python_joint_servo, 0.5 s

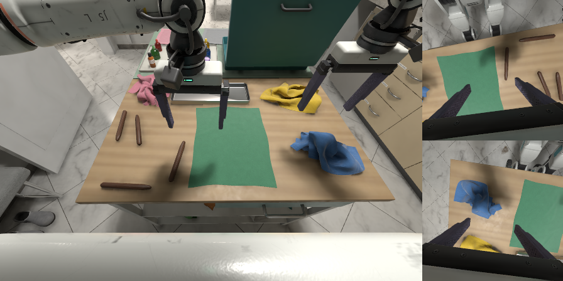R joints 98 57 -88 91 -86 99 -145, 491 -337 996, 0 0 -100, 0 100 0, 128. L joints 101 20 -92 97 -80 90 -105, 432 42 986, 0 0 -100, 3 100 0, 128. Torso joints 358. Base. Head 0 55. Camera 142 0 1316, 57 0 -82, 0 -100 0
right.servo_j([1.705, 0.990, -1.532, 1.586, -1.494, 1.720, -2.538])
right.gripper.move(0.128)
left.servo_j([1.763, 0.354, -1.609, 1.692, -1.391, 1.576, -1.837])
left.gripper.move(0.128)
torso.move(0.358)
base.move(0.000, 0.000, 0.000)
head.move(-0.001, 0.962)

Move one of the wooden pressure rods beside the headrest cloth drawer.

left.servo_j([1.642, 0.560, -1.695, 1.920, -1.547, 1.465, -1.938])
left.gripper.move(0.114)
